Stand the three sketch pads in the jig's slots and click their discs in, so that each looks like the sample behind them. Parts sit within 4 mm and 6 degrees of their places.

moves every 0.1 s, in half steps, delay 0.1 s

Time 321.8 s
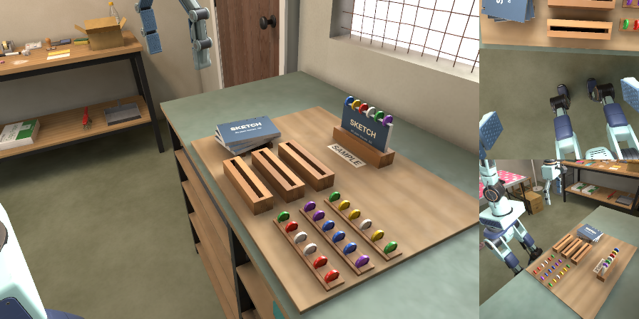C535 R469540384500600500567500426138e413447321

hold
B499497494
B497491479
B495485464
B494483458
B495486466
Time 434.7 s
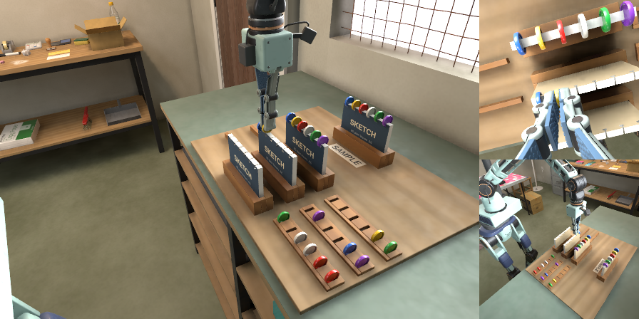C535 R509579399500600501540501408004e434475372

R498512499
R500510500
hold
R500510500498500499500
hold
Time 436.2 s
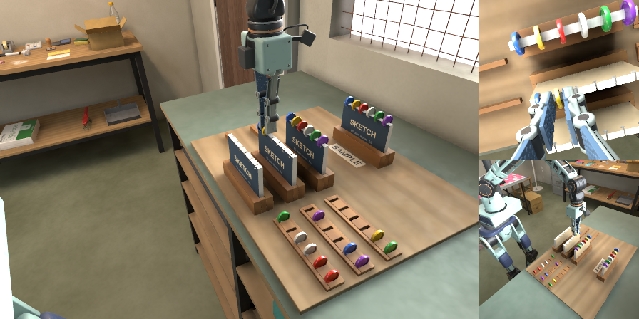C535 R509579399500600501540500408013e433474371

R531478426
R541492410e525484477
R539500410
R535506408
R536508407498500499504
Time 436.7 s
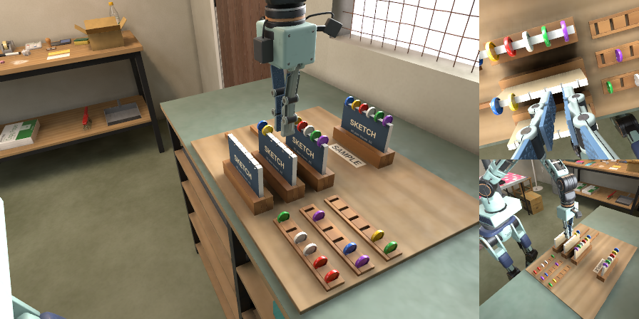C535 R517573381500600501540501408013e438469365

R530516407e530496479
R520528410e530500481
R511538411e530500481
R505544411e530500479
R502546414e532502479
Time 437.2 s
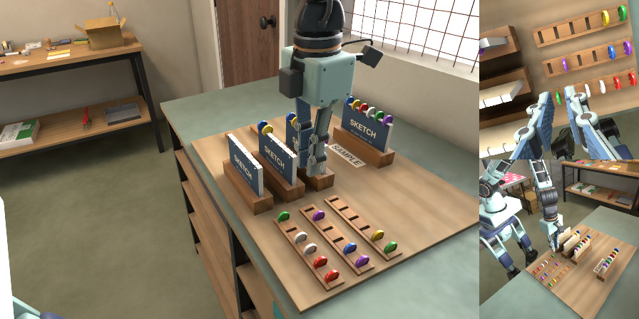C535 R524579356500600501540500408017e447467358

R502546414e535506478
R502552414e539510477
R500554426e541514478
R500548451e532516486
R501538479e520516496
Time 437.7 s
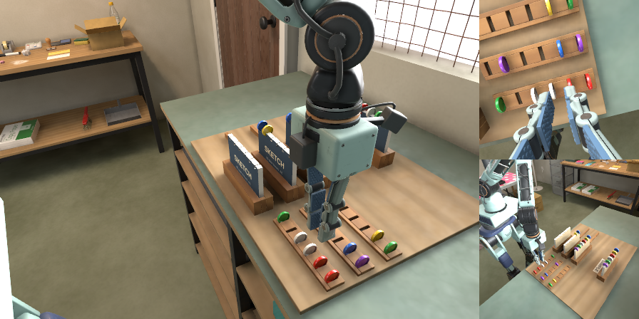C535 R524593333500600501540500408017e458469352

R499524496e510512501
R500512500e503506503
Re501502503
hold
R500500500
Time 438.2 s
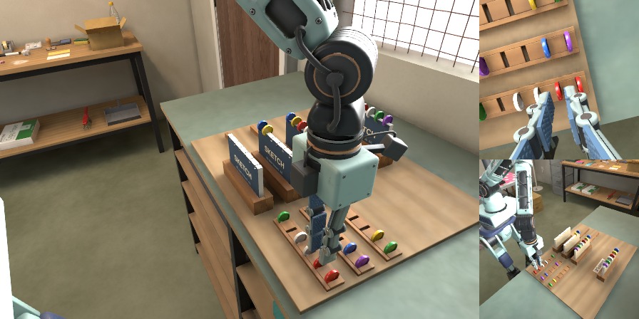C535 R524599330501600500540500408017e461472351

hold
R500504500
R502520501
R502538501502498501500
R502532501
R502514501
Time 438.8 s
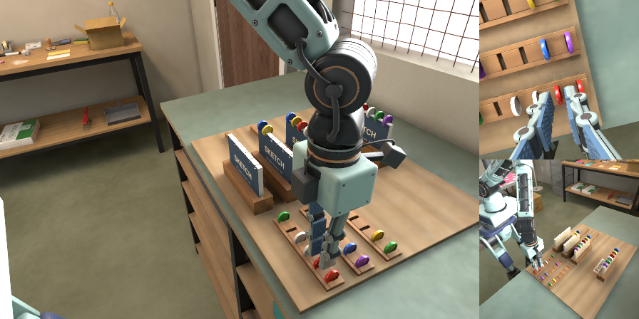C535 R525602330501600500540500408017e463474351

hold
hold
hold
R500500500500500500483
hold
hold
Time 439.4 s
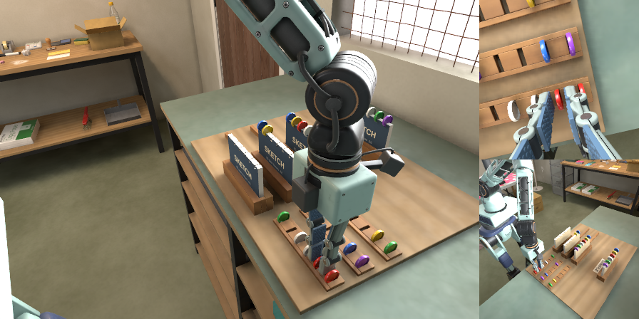C535 R525605330500600501541501409017e464475351

hold
hold
hold
R500486500
R499460502
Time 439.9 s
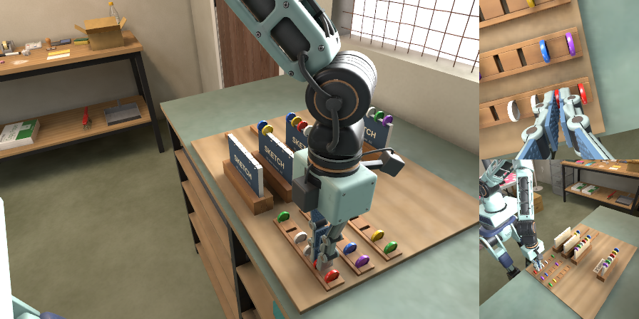C535 R525605330500600501541501409004e464475351

R499438516e466472507
R498430544
R497432571
R497440583
R496450587
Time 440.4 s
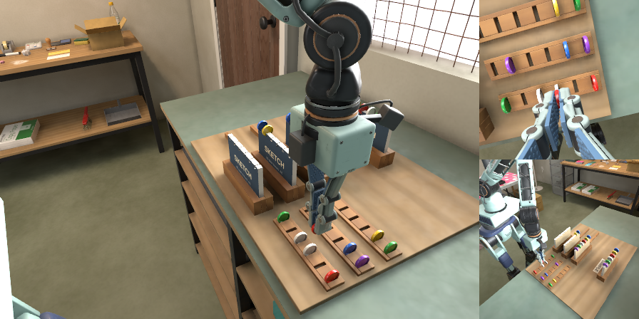C535 R524589339501600501541501409004e455468353

R497452590
R495454589e464500526
R490460592e463504528
R481474595
R472492596
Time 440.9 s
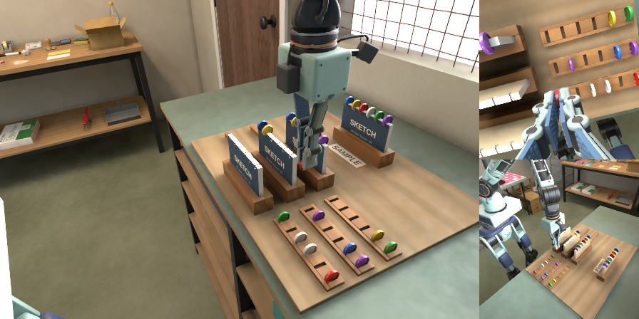C535 R522576364500600501540501409004e444467360

R465504596
R462510593
R464510581e470516528
R474508557
R487504533
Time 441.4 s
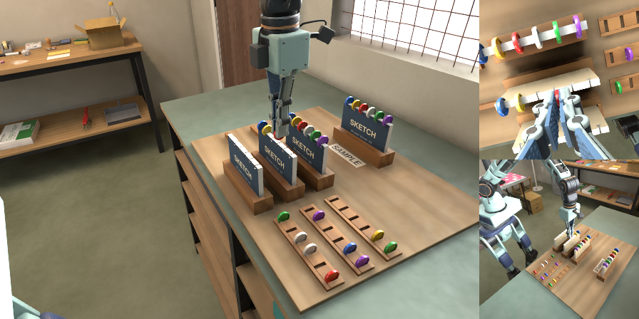C535 R513577388500600500541500409004e436471368

R492502516
R497502508
hold
hold
hold
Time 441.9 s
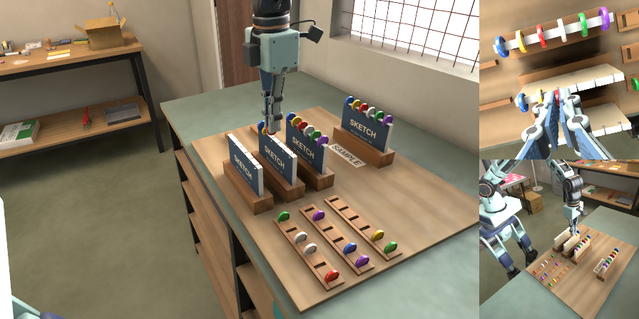C535 R511577393500600501541501409004e435472369

R503504499
R503510499500502500500
R502516501
R502516501
R500514500
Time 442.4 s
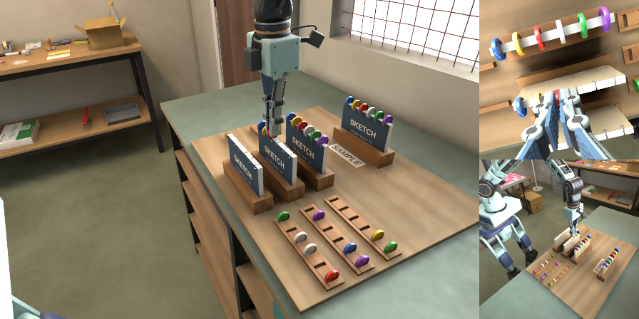C535 R511579393500600501540501408004e435473370

R498512499
R498508499
hold
R500508500498500499500
hold
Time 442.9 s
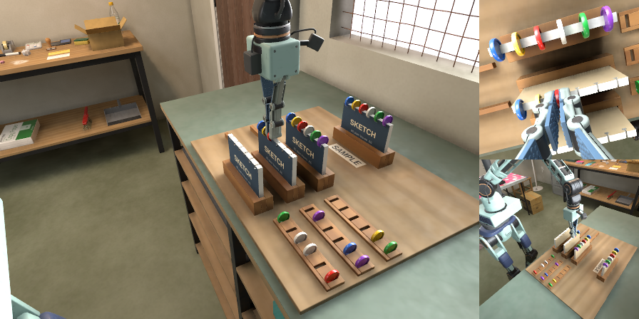C535 R511581394500600501540501408004e436474370

hold
R501504498
R501502498500500500510
R499500497500500500507
hold
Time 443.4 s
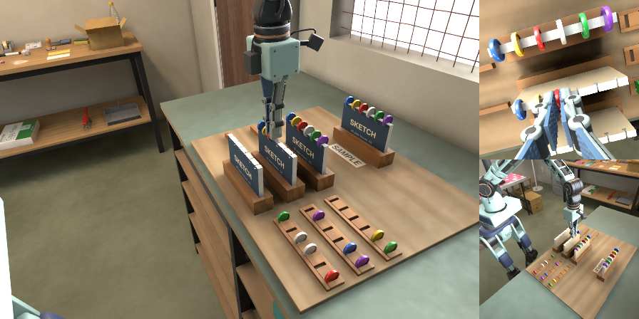C535 R511581394500600501540501408006e435474370

hold
R502496501
R503472499
R504450489
R517458455e503478480
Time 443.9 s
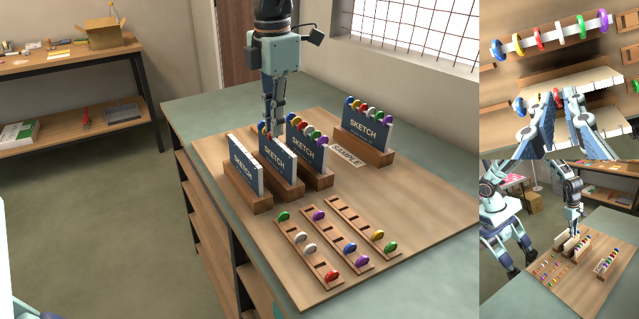C535 R512579393500600501540500408013e435473369

R533484420e520484477
R543500405e532486473
R542504402500498500504e537488472
R529516402
R518532403
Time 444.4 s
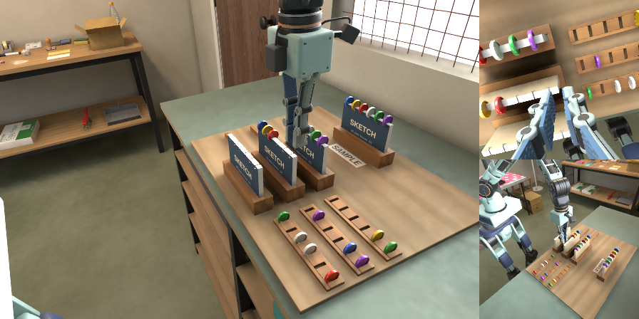C535 R521574371501600501540501409015e441468363

R503550410
R490564418
R483570425e526512492
R483570431
R490560454
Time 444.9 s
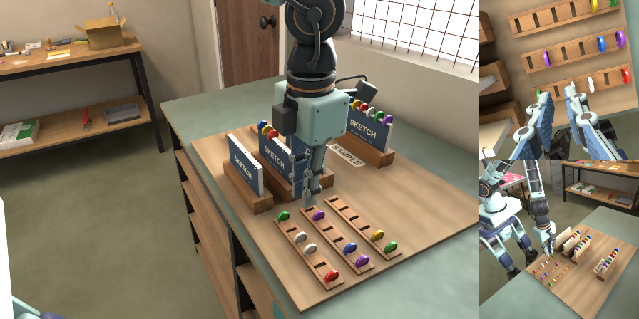C535 R520590348501600501541501409017e449467357

R496546482
R499528496
R500514500
hold
hold
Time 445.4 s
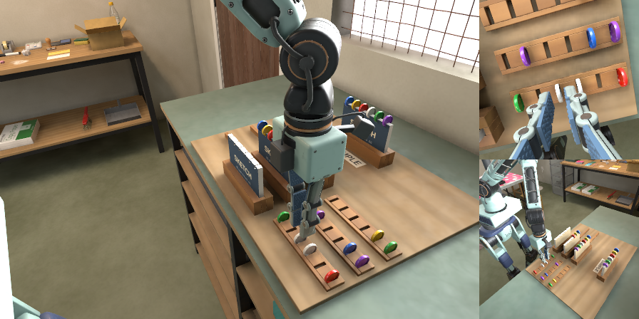C535 R519599344501600501541501409017e454471356

R500500500
hold
R500504500
R498522499499502502500
R496538499
R498530499
R500514500
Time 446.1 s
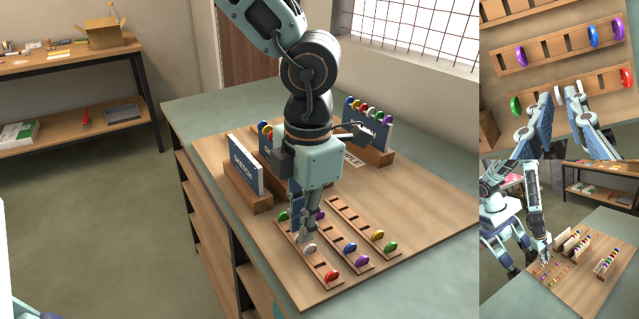C535 R519603344500600501540501408017e456474357

hold
hold
R500500500500500500483
hold
hold
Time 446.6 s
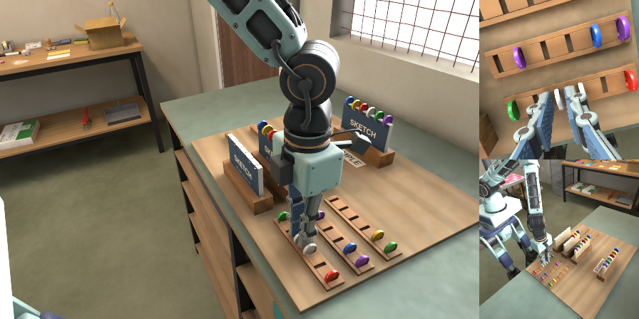C535 R519605344500600501540501408016e457475357

hold
hold
hold
R500496500
R500476500
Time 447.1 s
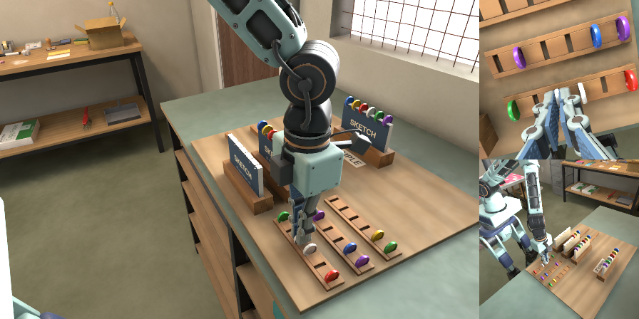C535 R519605344500600501540500408004e457475357

R499452502
R504432520e466474506
R509424541
R512428557
R514436566
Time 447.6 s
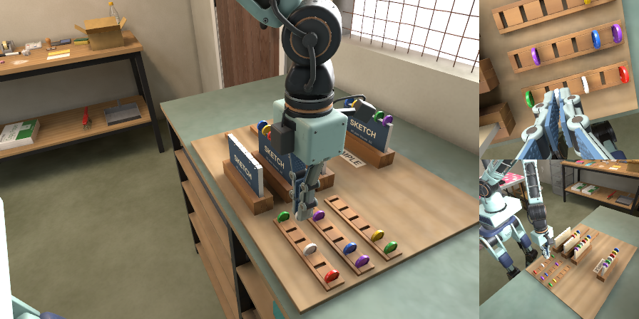C535 R519593346500600501540501408004e450469357

R514440570
R510444577
R495462583e473508523
R483482587
R472500590
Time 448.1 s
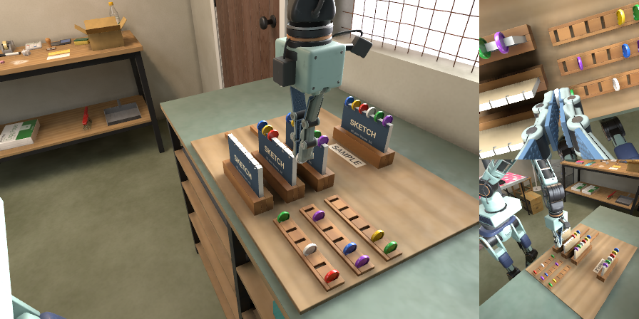C535 R521576367500600500540500408004e443468361

R469510580
R474512563
R481510542
R490504522
R497500509
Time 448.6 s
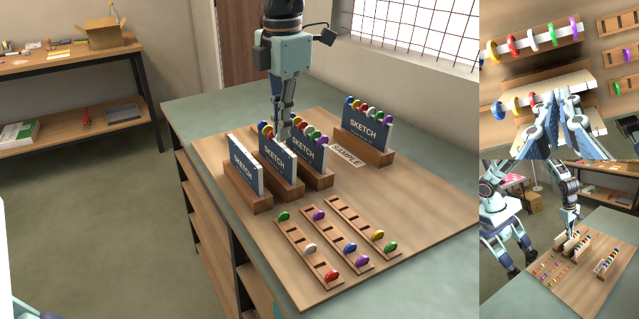C535 R515577387500600500540500408004e437471367

R499500504
hold
hold
hold
R501506498
R501512498
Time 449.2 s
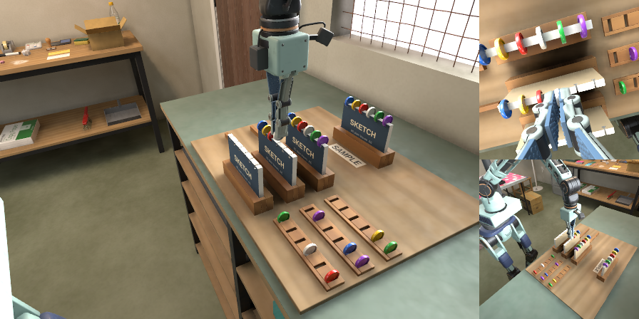C535 R514577388500600500540501408004e437471367

R500516500
R498516499
R498516499e497512509
R500512500e497510509
R500510500e500506506
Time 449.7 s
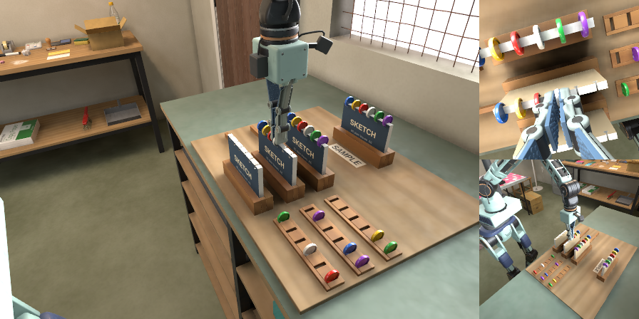C535 R514581388500600501540501408004e438473368

Re501504503
hold
hold
R501506498
R501504498498500499510
R501502498498500499507
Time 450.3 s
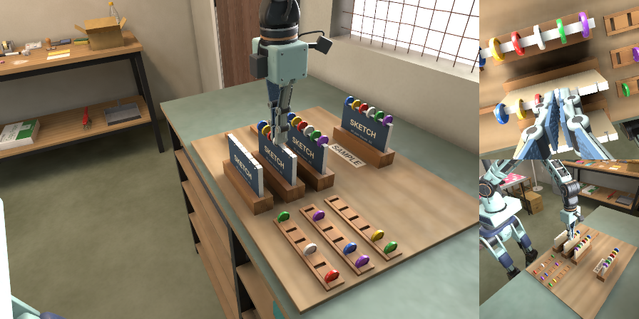C535 R514581388500600501540501408004e437473369

hold
hold
R500494500
R500472500
R505450491
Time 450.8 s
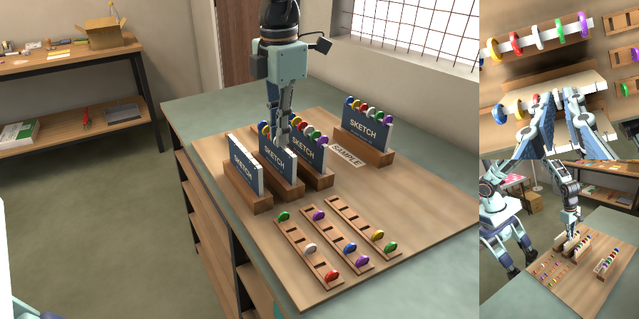C535 R514581388500600500540500408013e437473369

R519458456
R535482421
R545502403
R547510406500500500504e544500477
R555522413e553516482
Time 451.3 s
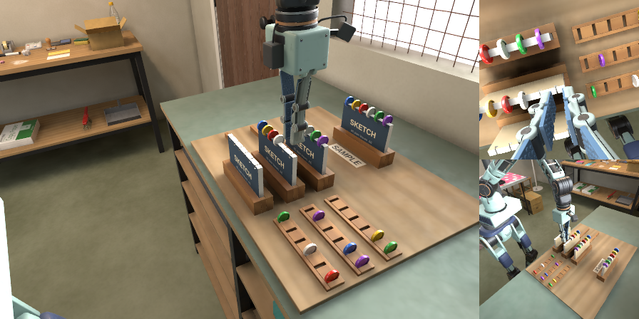C535 R521573373500600500540500408013e441468362

R562532422e563528481
R567540426e570534479
R567542432e571540478
R570542431500500500500e572544474
R569544433e570548469
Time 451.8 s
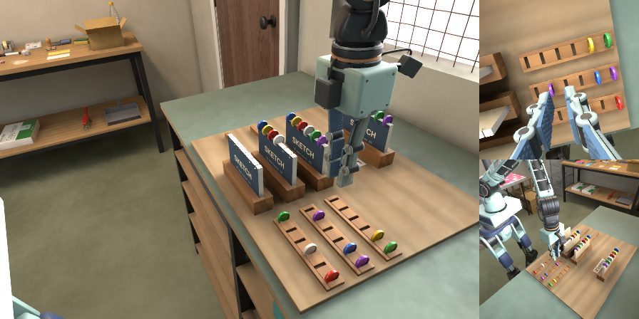C535 R538582352500600500540500408017e459475356

R569548435e567550466
R562550441e560552466
R540546463
R518540483
R506524496
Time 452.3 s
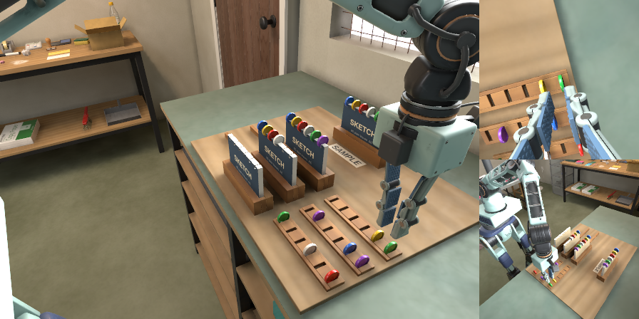C535 R554595336499600500540501408017e476489348

R503512499
hold
hold
hold
R500500500
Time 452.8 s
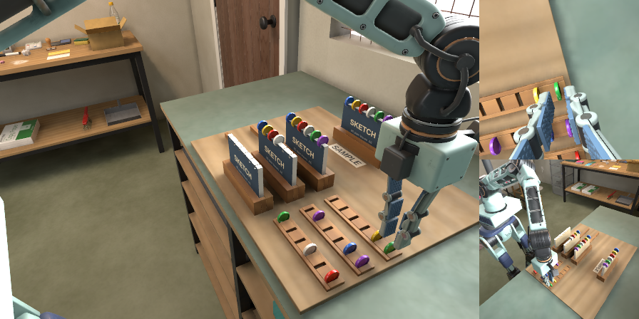C535 R555598336500600500540500408017e477491347

R500504500
R502522501
R503540503503498499500
R501534503
R500516500
hold
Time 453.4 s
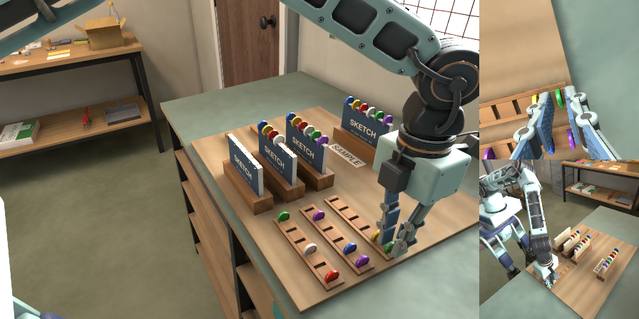C535 R555604336500600501541501409017e479494347

hold
R500500500500500500483
hold
hold
hold
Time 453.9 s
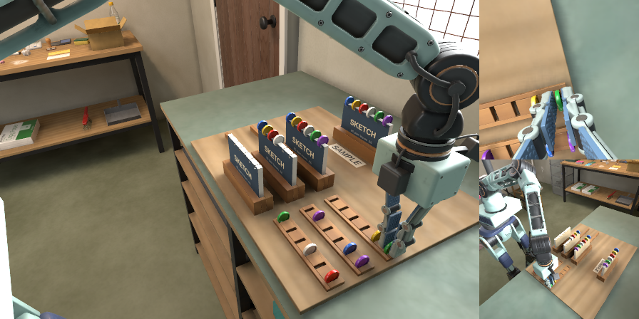C535 R555605336501600501541501409010e479494347

hold
hold
R500494500
R497470501
R492442506
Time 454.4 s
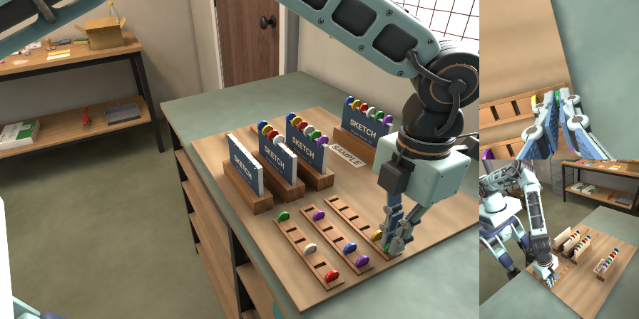C535 R555604336501600501541501409004e479494347

R470430526e461454523
R449434550
R435442567497500501500
R428448569
R426452570
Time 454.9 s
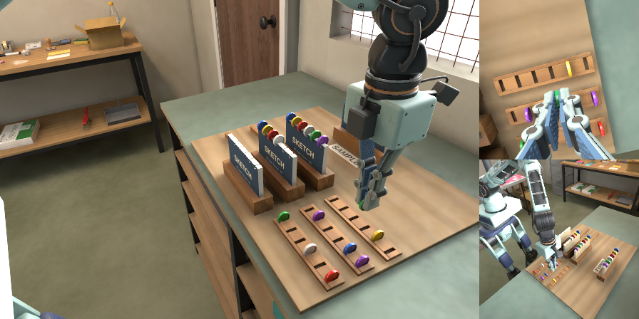C535 R544587347501600501541500409004e466481353

R427454572e426458530
R429458573e429466529
R431464578e430472525
R438482584
R447500588
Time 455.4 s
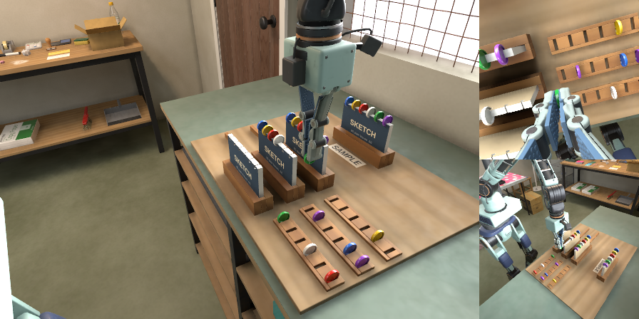C535 R524576367501600501541500409004e446469361

R464508574
R479510550500500500500
R488508528
R496504513
R499500504
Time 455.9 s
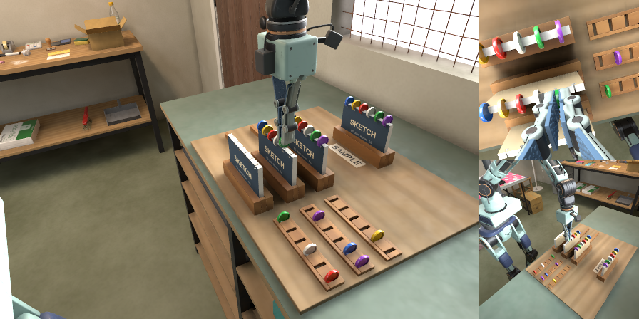C535 R516577382500600500541500409004e439470366

R500500500
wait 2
R502506501
R504512501500502500500
R503514503
R499514502
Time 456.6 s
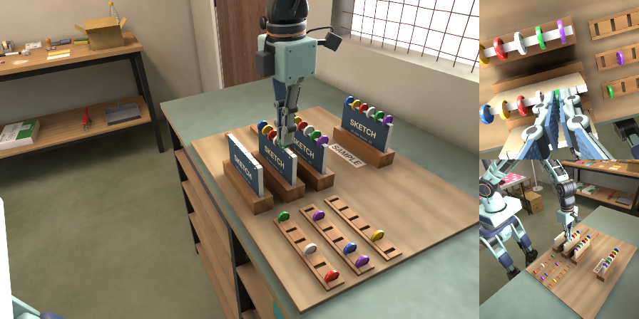C535 R517579382500600500540500408004e439471366

R498514499
R498514499
R500514500
hold
hold
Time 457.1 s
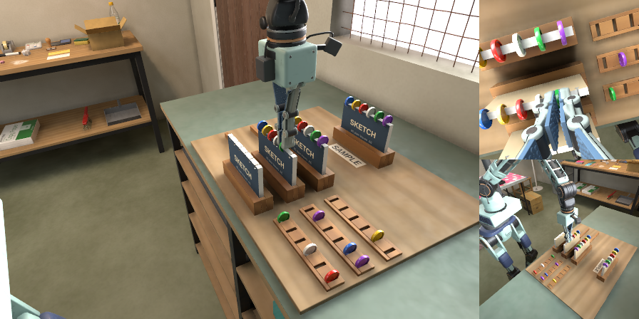C535 R517580383501600501540500408004e440472367

R498514499
hold
R498510499
R498506499499500502510
R500506500499500502507e498508506
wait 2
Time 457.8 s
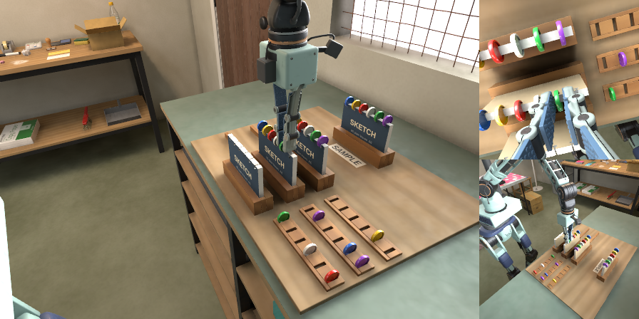C535 R517581382500600500540500408013e440473367

R498496499
R500476500
R502456494
R515458467
R528478436500500500504
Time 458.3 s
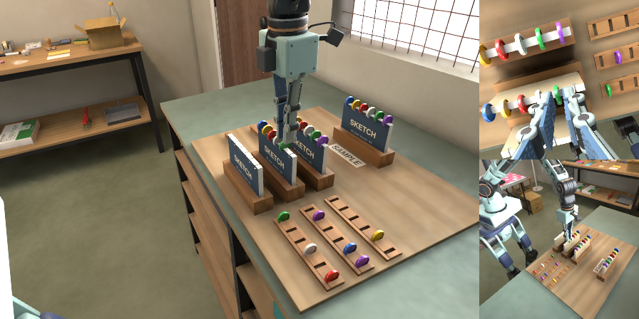C535 R517575381500600500540500408013e439470366

R536504419
R535524421e537506483
R531550434e542522493
R529570451e547532499
R525580462e546538501
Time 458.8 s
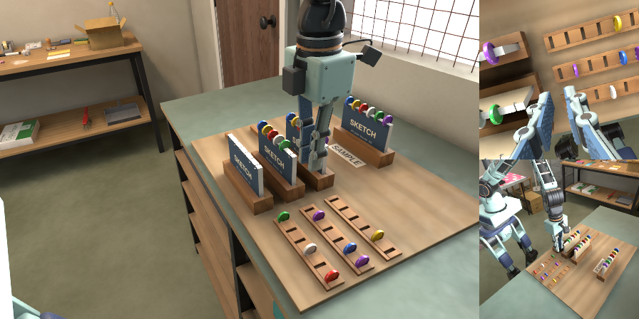C535 R526581362500600501540501408017e447470360

R520578467e542538500
R511562479e531532502
R504542493e518522504
R500524500e508512503
R502512501e504506501
